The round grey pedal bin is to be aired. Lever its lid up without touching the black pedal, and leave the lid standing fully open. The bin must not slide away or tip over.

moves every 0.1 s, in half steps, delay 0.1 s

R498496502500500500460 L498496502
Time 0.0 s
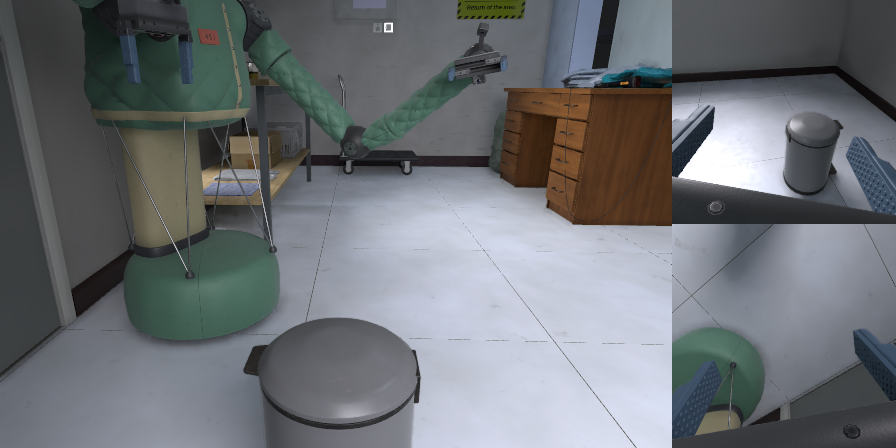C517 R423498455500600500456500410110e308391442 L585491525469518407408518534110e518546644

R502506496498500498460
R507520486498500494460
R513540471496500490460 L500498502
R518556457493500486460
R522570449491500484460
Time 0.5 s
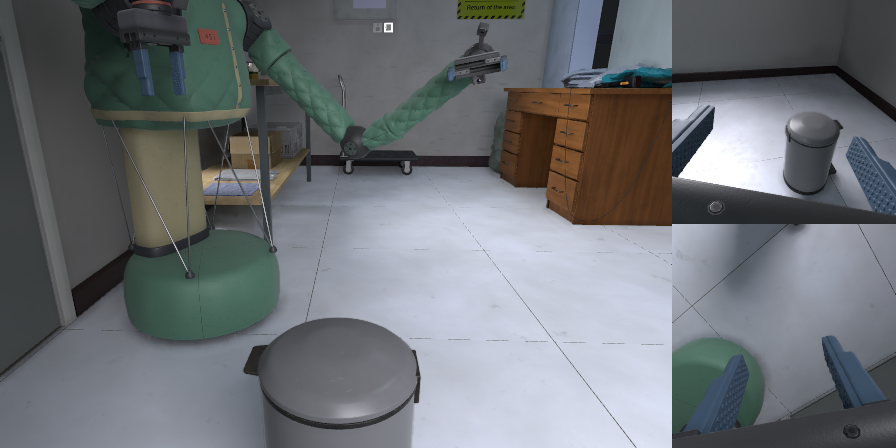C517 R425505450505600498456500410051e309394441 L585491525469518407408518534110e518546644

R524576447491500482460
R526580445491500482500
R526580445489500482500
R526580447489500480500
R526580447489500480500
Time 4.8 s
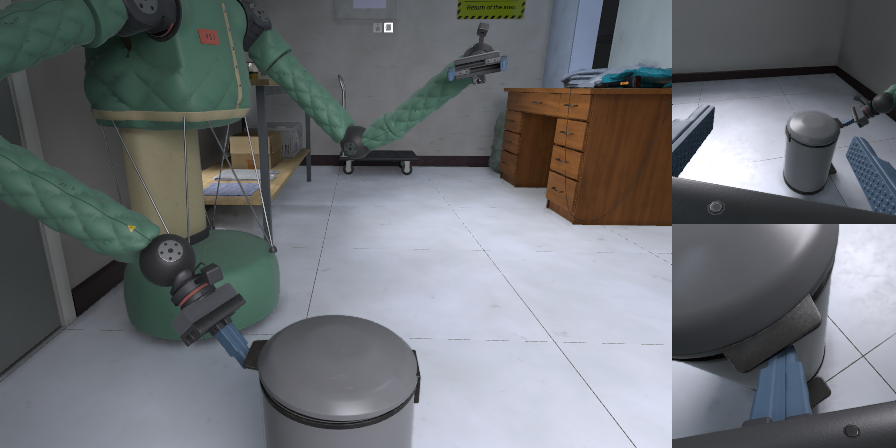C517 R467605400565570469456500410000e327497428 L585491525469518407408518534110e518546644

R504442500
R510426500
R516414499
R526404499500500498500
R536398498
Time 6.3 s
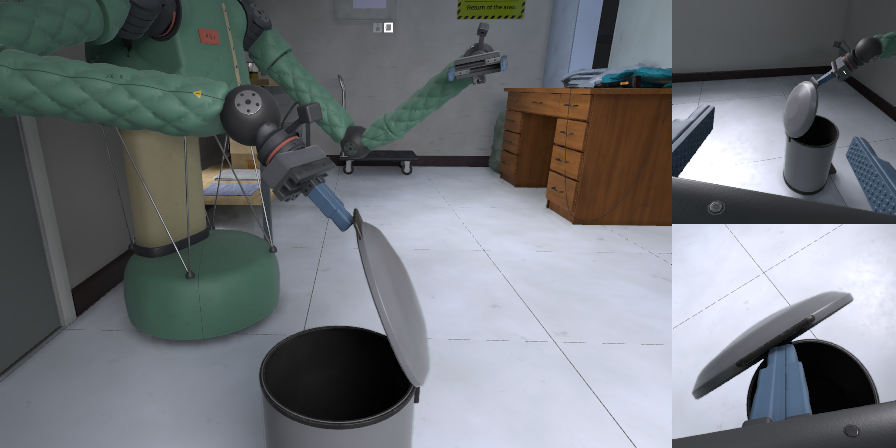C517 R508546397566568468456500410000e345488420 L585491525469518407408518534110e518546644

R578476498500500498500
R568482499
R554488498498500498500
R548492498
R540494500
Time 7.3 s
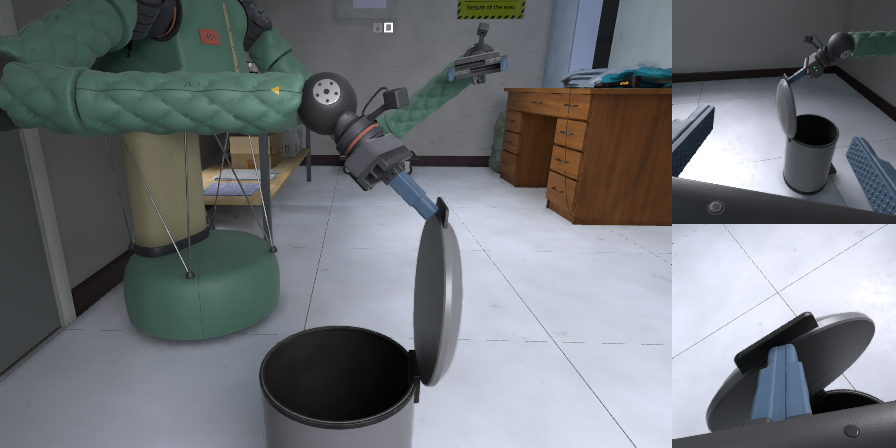C517 R535542395568566468456501410000e371500422 L585491525469518407408518534110e518546644

hold
hold
R482494503500500502500
R462488506500500504540
R440478511502500504540
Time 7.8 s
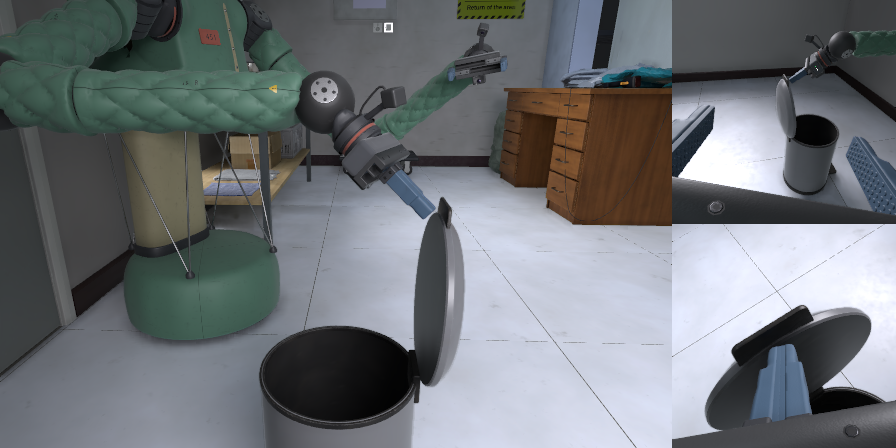C517 R533541395567567468456500410000e370499421 L585491525469518407408518534110e518546644

R423472516502500506540e443462489
R413464520502500508540e437450487
R413458524504498510540
R421458528504498510540
R429458527504500508540
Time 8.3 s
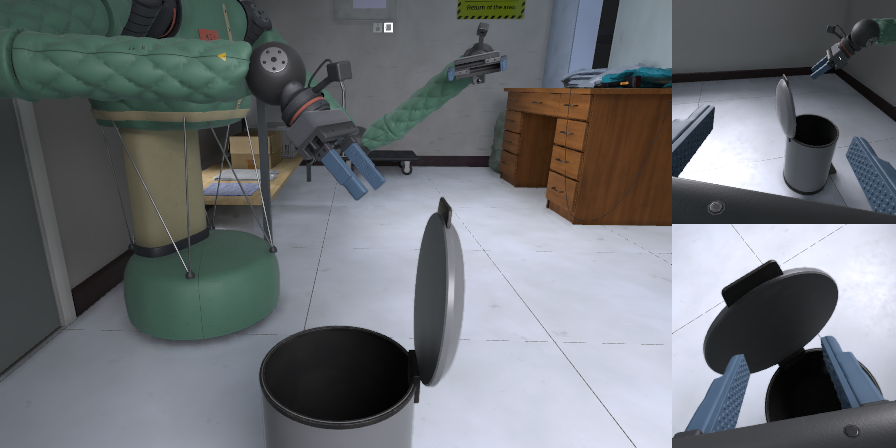C517 R511533400562572470457500410070e353487418 L585491525469518407408518534110e518547644

R449468520502500506530
R469478513502500504500
R484488509 L500498502
hold
hold
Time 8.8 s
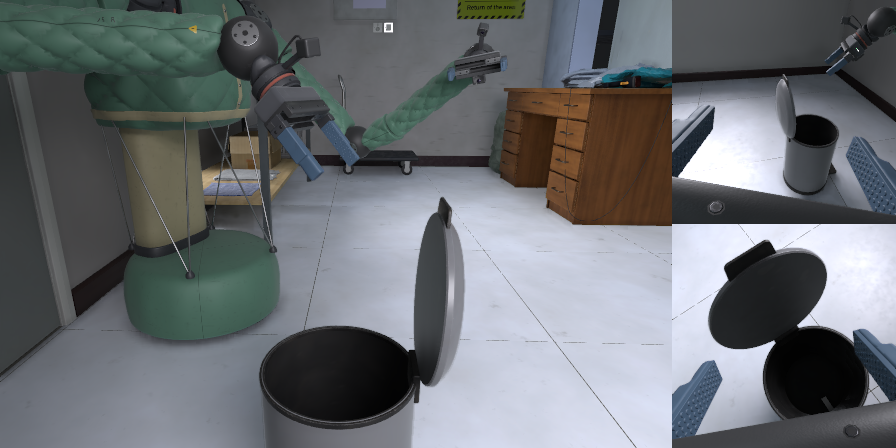C517 R502528404560575471457500410109e343478418 L585491525469518407408518534110e518547644

hold
hold
R498496502
hold
hold
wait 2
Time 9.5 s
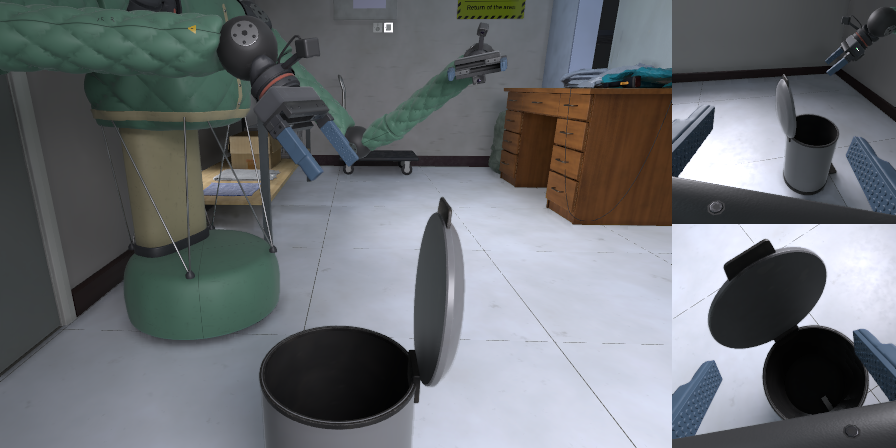C517 R501528404560575471457500410109e342478418 L585491525469518407408518534110e518547644

hold
hold
hold
hold
hold
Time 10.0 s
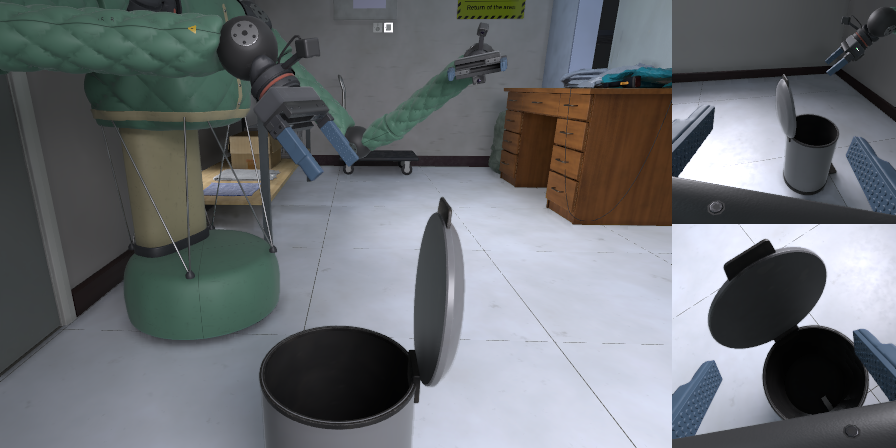C517 R501528404560575471457500410109e342478418 L585491525469518407408518534110e518547644

done
